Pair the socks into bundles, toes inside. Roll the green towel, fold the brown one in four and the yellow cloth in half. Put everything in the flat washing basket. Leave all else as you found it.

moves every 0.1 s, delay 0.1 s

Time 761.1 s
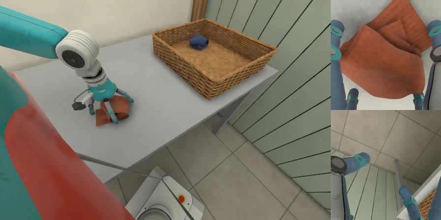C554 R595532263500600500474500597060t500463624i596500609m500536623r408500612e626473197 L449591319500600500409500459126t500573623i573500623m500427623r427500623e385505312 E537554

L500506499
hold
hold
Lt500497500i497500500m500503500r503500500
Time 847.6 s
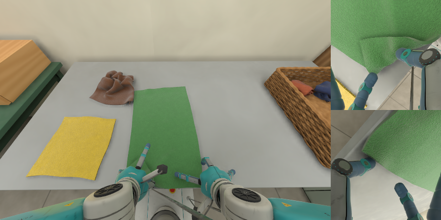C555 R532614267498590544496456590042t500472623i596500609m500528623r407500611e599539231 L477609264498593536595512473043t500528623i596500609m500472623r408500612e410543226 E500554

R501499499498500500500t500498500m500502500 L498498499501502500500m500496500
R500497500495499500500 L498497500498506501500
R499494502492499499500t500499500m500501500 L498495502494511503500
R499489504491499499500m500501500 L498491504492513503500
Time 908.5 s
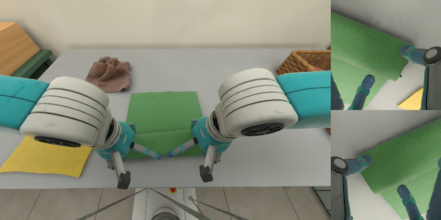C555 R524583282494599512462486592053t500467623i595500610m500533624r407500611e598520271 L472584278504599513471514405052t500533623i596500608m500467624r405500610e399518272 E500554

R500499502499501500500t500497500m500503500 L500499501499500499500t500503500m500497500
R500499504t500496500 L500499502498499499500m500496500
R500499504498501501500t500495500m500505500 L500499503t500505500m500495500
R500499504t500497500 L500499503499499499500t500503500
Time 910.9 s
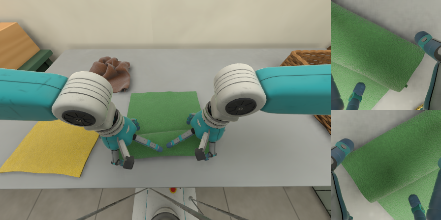C555 R523591287490600501469496595107t500440623i595500610m500560623r407500611e598520272 L473591283510600501477503403098t500556623i596500608m500445624r405500610e399518271 E500554

R500511499 L500511499
R500511499t500501500i501500499m500499500r497500497 L500511499t500497500m500502500r499500499
R500506499t500505500m500493501r498500498 L500506498t500494500i499500501m500504500
R500501497t500504500m500496500r497500497 L500501498501500501500t500495500i500500501m500501500
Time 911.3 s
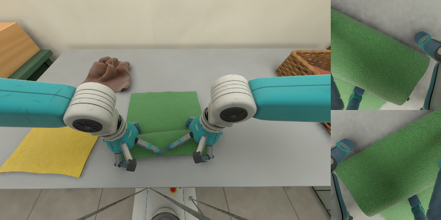C555 R523595287490600501469496595106t500440623i595500610m500560623r407500611e597522271 L473595282510600501477503403097t500555623i596500608m500445624r405500610e400520270 E500554

R500499497t500505500i501500499m500492501r497500497 L500500497m500504500
R501499497500500499500t500512500i499500501m500481500r499500499 L500500497t500495500i499500501m500509500r499500499
R501499497t500521499i496500503m500468497r502500501 L500500497t500486499i495500504m500522498r501500501
R500499496t500523497i494500505m500467494r505500504 L500500497t500483499i495500504m500526497r504500503
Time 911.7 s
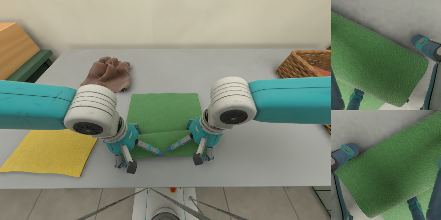C555 R523595286491600501469496595084t500450623i594500611m500548624r408500612e597522270 L473595281509600502477504403087t500550623i596500609m500450623r406500610e400520270 E500554

R500500496501500500500t500525494i494500504m500467489r504500503 L500500497501500500500t500475495i495500504m500533491r506500504
R500500496t500516495i496500503m500481492 L500500497t500482496i496500503m500523493r506500504
R500499497t500504499i499500500m500497499r498500499 L500499497t500494498i499500501m500508497r501500501
R501498497t500494503i505500496m500511505r496500497 L500499497t500506502i503500498m500491504r495500497
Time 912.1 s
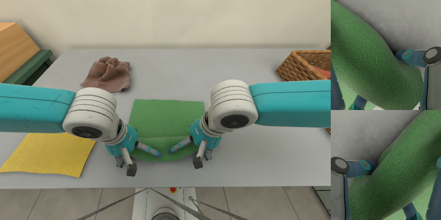C555 R523595285491600502469495595026t500476618i588500615m500515616r414500617e597522270 L473596281509600503477505403031t500525619i590500613m500481617r412500615e400521269 E500554

R501499497501500499500t500482504i508500494m500526507r491500493 L500499497501500501500t500514504i506500495m500479506r492500494
R500499497t500491503i507500494m500516505 L500499496t500508503m500484505
R499499497t500491502m500514503 L500499496t500507502m500486503
R500499497t500485501m500504501r496500497 L500500497t500502502i503500497m500494502
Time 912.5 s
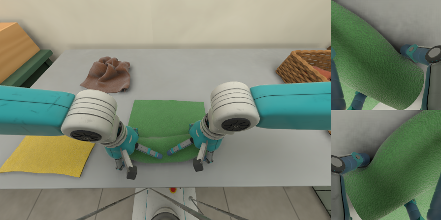C555 R523595284492600503469495595058t500463623i595500610m500535623r406500611e597523269 L473595279508600503477505403056t500534622i594500611m500465623r405500609e400521269 E500554

R500499496501500500500t500494500 L500500497501500500500t500502501m500496501
R500500496t500504500m500497500 L500500497t500498501i503500497m500503500
R500500496t500510500 L500501496501500500500t500496499i502500498m500508498
R500499497501500500500t500509499i499500501m500485497r500500499 L500501496t500487496i500500499m500522494r502500502
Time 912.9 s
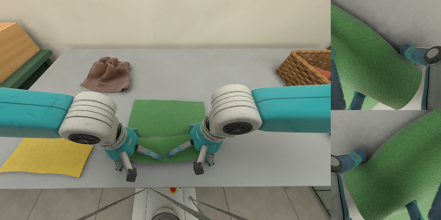C555 R523595282492600503468494595062t500461623i596500608m500536623r405500610e597523268 L473595278508600504477506403055t500532623i593500611m500463623r404500609e400522268 E500554

R500500498t500518495i498500502m500470489r502500502 L500500497501500500500t500479491i498500502m500533486r505500504
R500500497501500500500t500526490i496500504m500461480r504500504 L501499497t500476489i496500503m500534483r507500506
R500499496501500500500t500523490i495500504m500469483r505500504 L501499497501500500500t500483493i496500503m500522489
R501498496502500500500t500514495i495500504m500483493r506500504 L500499497502499500500t500493500i496500503m500508499r505500504
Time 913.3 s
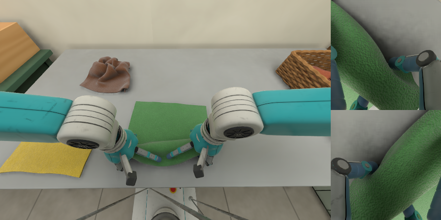C555 R523595281492600504468493595014t500481618i594500610m500508613r409500613e597524268 L473595277508600505477507403008t500512615i590500614m500491613r409500613e400522268 E500554

R501499497t500507499i495500504m500493501r505500504 L499499497t500498502i495500503m500502502r505500504
R501499497501500500500t500506499i495500504m500495501r505500503 L499499497501500500500t500497501
R501499496501500500500t500507498i494500504m500494500r505500503 L499499497501500501500t500496500m500502502r503500502
R501499496502500500500t500507499i494500504m500495501 L500499497502500501500t500496501i495500503m500501503
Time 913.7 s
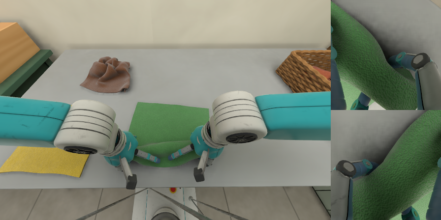C555 R524595280491599507469491595012t500481620i588500615m500506616r416500618e598524267 L473595276507599508477509403010t500513620i585500617m500490617r414500617e400523267 E500554

Rt500513495i494500504m500487494r503500502 Lt500498501i495500503m500500503
Rt500519491i494500503m500481488r503500501 Li496500502m500499502r499500499
Rt500514494i495500503m500486493r503500501 Lt500499500i500500499m500499502r498500498
Rt500509496i495500503m500492497r502500501 Li504500498m500498501r497500498
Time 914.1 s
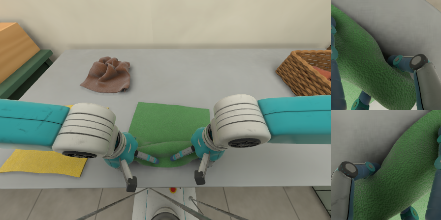C555 R524595280491599508469490594010t500482622i582500619m500506619r420500620e598524266 L473595276507599509477510403012t500513622i581500619m500488621r415500617e400523267 E500554

Rt500506498i495500503m500495499r504500502 Lt500500501i506500496m500498501
Rt500504498i496500502m500497500 Li506500496r497500498
Rt500503498i499500500m500499500r501500500 Lt500501500i505500496m500499501r497500497
Rt500503498i501500499m500499500r497500498 Li505500496r496500497
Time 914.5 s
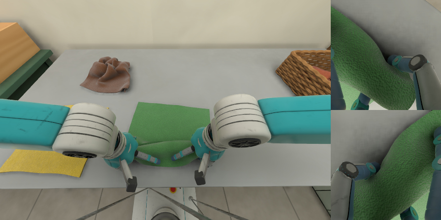C555 R524595280491599508469490594013t500481623i579500620m500507620r423500621e598524266 L473595276507599509477510403014t500513623i587500615m500486622r412500615e400523267 E500554

Rt500503499i504500498m500500501r493500497 Li504500497m500499501r496500497
Rt500502500i506500497m500501501r492500496 Li504500498
Ri507500496m500501501r493500495 Li503500498r497500498
Rt500501500i506500496m500502501r494500496 Lt500500501
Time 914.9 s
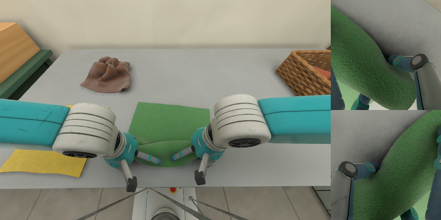C555 R524595280491599508469490594015t500480623i585500617m500509621r416500617e598524266 L473595276507599509477510403015t500514622i593500611m500486622r408500612e400523267 E500554

Ri506500496r494500496 Li501500499
Ri505500496r494500496
Ri504500497r496500497 Lm500499501
Ri503500497
Ri504500496m500501501r498500498
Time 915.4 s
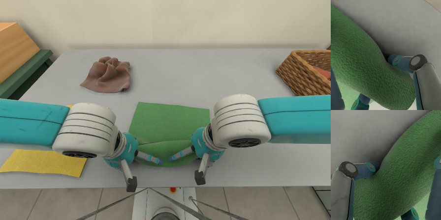C555 R524595280491599508469490594016t500480623i591500613m500510622r408500612e598524266 L473595276507599509477510403015t500514623i594500610m500485622r405500610e400523267 E500554

Rr498500498
R500500500499500500500i502500498 L500500500499500500500
R500497499495501499500i504500496m500503501 L500497499495499500500t500501500i501500499m500499500
R499493498490503498500t500503500i505500496m500504501r498500498 L500494498490497501500i502500499r499500499
R499492497487503498500t500504500m500505501r498500498 L500492498487497501500t500502500i502500498
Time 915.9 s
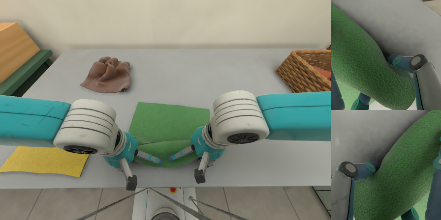C555 R524594279493600503470495595018t500480623i591500613m500511622r406500610e598524267 L473595275507600504478505403016t500514623i594500610m500485623r405500610e400523267 E500554

R499492497486503498500i505500496m500500501 L500491498486497501500t500498500m500502501
R499492498486503498500t500503499m500496499e493495510 L500492499486497501500t500495498i500500501m500506498e505494510
R499493499486503498500t500509495i499500500m500486493r501500501e492495510 L501494499486497501500t500489495i497500503m500514493r504500503
R500495500487503498500t500515492i496500503m500478487r503500503 L501495501487497501500t500485492i495500504m500520488r505500504
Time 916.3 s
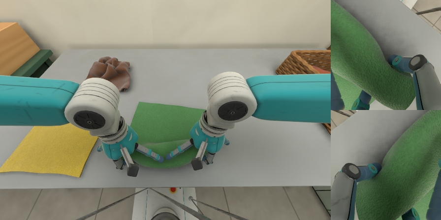C555 R523591278495598483474516595017t500483623i595500609m500513623r404500609e595522270 L473592274505598483483485403012t500512623i596500608m500487623r405500609e401521270 E500554

R500495501488503497500t500513493i494500505m500482489r505500504 L500495501487497502500t500489495i493500505m500515492r505500504
R500496501488503497500t500511495i495500504m500485492r505500504 L500495501488497502500t500492496i494500505m500512494r505500504
R500496501488503498500i497500502m500486492r505500504 L500496501488497501500t500493497i496500503m500510495r505500504
R500496502488503498500i497500502m500487493r505500504 L500497502488497501500t500494497m500509496r506500504
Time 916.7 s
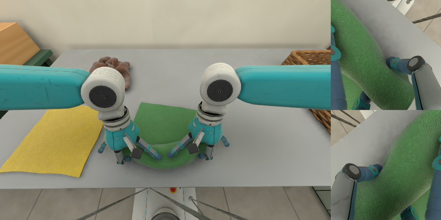C555 R524590278498593463480536591010t500485623i587500616m500509621r410500613e591522273 L473590274505593463488464408008t500510622i587500616m500489621r411500615e405520273 E500554

R499497502488502498500t500510495r506500504 L500497503488497501500t500495497i498500501m500507497r506500504
R500497502489502497500i497500502m500489494r506500504 L500497503488497502500t500495498i499500500m500505498r506500504
R500498502489503497500t500509496i497500502m500490495r506500504 L499498503488497502500t500496498m500504498r505500503
R500498502488503498500t500508496r506500503 L500498503489497501500t500497498i499500500m500502499r502500501
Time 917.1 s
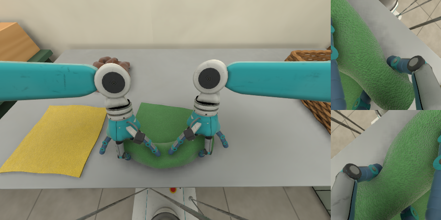C555 R523589279500586449484550585010t500485623i585500617m500508621r415500617e587521275 L473589275505586449492449414009t500511623i584500618m500489621r417500618e408520274 E500554

R500499503488503498500i498500501m500491496r506500503 L500498503489497501500t500497499i498500501m500501500r499500499
R500499503488503498500m500492496 L500499503488498501500t500497499i501500500r496500497
R500500502488502498500t500508496r505500502 L499500503487498501500i503500498r495500497
R501501503487502498500i498500501m500493497 L499501503487498501500i503500498m500501500r495500497
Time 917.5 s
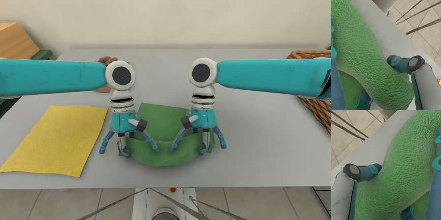C555 R523589280500574433490567574011t500484623i582500619m500508621r422500621e578522277 L473589277506574433496433426010t500512623i585500617m500489622r416500617e415521276 E500554

R500502504487502498500t500507496i497500501m500494497 L499502503488498501500t500498499i503500497r495500497
R500502504488502499500 L500503503488497501500i504500497m500500501r496500497
R500502504488502499500i497500501 L500503504488497500500i504500497r496500497
R501503503489502499500t500508496i496500502m500493497 L500502504489498500500i504500497r496500497
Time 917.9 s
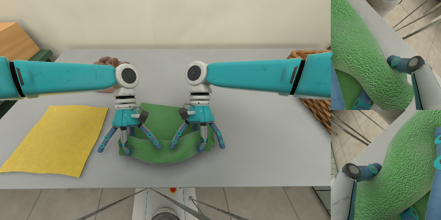C555 R523590282499560420493580560011t500484623i580500620m500508621r425500622e566521278 L473590278509560420499420440011t500511623i589500614m500487623r411500614e424522277 E500554

R500503503492502499500t500509496i496500502m500492496 L499502503491499501500i504500497
R500502502494501498500 L499502502493499501500r497500498
R500500500496500499500 L500501501495499500500i503500498
R501499499 Lr499500499
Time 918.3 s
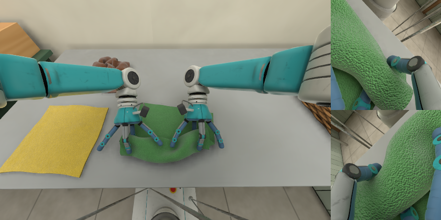C555 R523591283498552414495586552010t500484623i577500621m500508621r425500622e554518278 L473591280510551414501414449011t500511623i592500612m500487623r407500611e433521277 E500554

R502499499500500499500 L500499499r498500499
hold
R500499499m500493497
Li501500499r499500499
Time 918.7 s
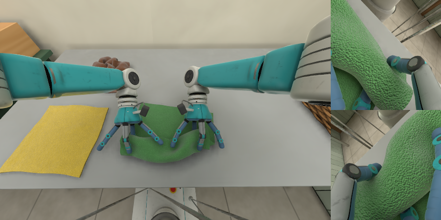C555 R523591283498551414495586551010t500484623i577500621m500508621r425500622e549517278 L473591280510550414500413450011t500511623i594500611m500488623r406500610e436521277 E500554

R500498501501500499500t500508497i501500499m500495498r497500499 L500498501502500501500t500499500m500500499
R500498504504499499500t500504498i510500494m500501500r490500495 L500498502504501502500t500501500r499500499
R500497506506499498500t500501500i516500490m500507502r485500491 L500498504505502502500t500504500i502500498m500497500
R501497506506499498500i513500492m500507502r486500491 L500497505505502502500t500502499m500499500r498500499
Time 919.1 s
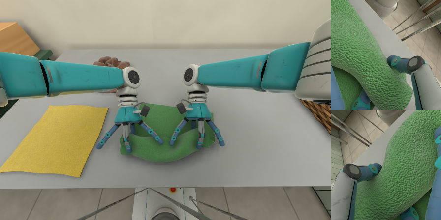C555 R523591284499554416496584554013t500484623i582500618m500510622r419500619e552518279 L473591280508553416501415447012t500512624i595500610m500487623r405500610e434521277 E500554

R500497507505498498500t500498499i510500492m500508501r490500493 L500497506506502502500t500506499m500495500
R499497508505498498500t500499499i506500495r493500495 L499497507506501502500t500502500m500498500
R499497509507499499500t500496499m500507500r495500496 L499497509507501502500t500505500m500495500
R500497511509500500500t500498500m500503500 L500497511508501501500t500502500m500497500r499500499
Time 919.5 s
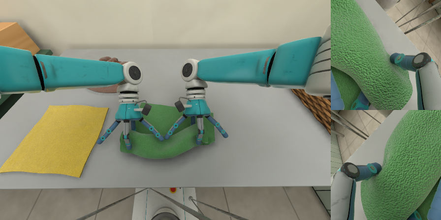C555 R523590288503561421497579561023t500483623i595500609m500519623r406500611e556517280 L473591284504560420503420440020t500517623i596500608m500483623r405500609e432519279 E500554

R500497513509500500500t500497500m500502500r498500498 L501497513509500501500t500504500m500496500
R499497515509500500500t500497500m500501500 L499497515510500501500t500502500
R499497513510500500500t500497500 L498498513510500500500t500503500m500497500
R499497509510500501500m500501500 L499498509509500500500
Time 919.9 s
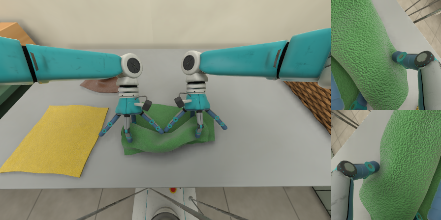C555 R523590295503573432496568573030t500478623i596500608m500522623r404500608e563516283 L472590291503572431503431428029t500521623i596500608m500479623r405500610e427517281 E500554

R501497504511500501500t500498500m500502500e526498503 L500496504511500500500t500503500m500497500e481495503
R501495500514500500500 L500495500514500501500
R500492498516500500500t500497500m500503500 L500493498516500501500t500503500m500497500
R500490497516500501500m500502500 L500491497517500500500
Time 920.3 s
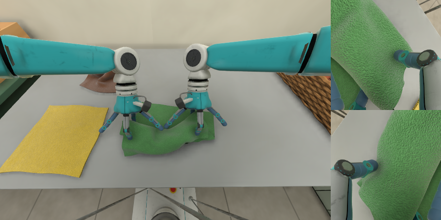C555 R523588296503585448496552585035t500476623i596500608m500524623r404500608e575515283 L472589292502584446504446416035t500524623i596500608m500476623r405500610e417515282 E500554

R500489497516500501500t500497501m500503500 L500489497516500500500t500503500m500497500
R500489497516500501500 L500488497516500501500
R500489497516500501500t500497500m500503500 L501488497516500501500t500503500m500497500
R500488496516500501500t500499500m500501500 L501488497516500500500
